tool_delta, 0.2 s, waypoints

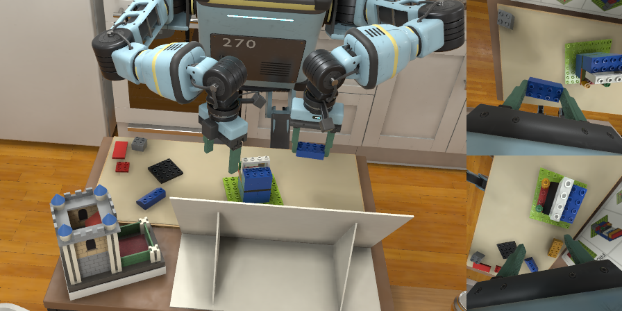R 14 827 950, 0 100 -1, 64 0 -77, 77. L 221 823 989, 1 100 0, -99 1 15, 62. Base. Camera 956, 3 65 76, 100 -5 0

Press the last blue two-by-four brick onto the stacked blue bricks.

R490478513500500534500 L539539480500500483490 B500500500
